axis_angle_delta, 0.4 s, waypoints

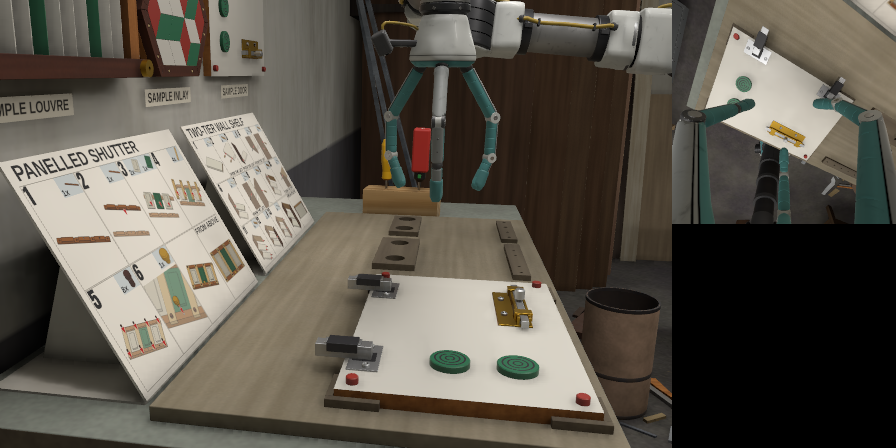R 563 -108 224, 0 0 -100, -51 -86 0, 100, tips 0 -57 200, 49 28 200, -49 28 200. Base. Camera 956 596 360, -33 -91 -23, -94 34 1

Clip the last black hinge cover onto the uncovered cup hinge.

done
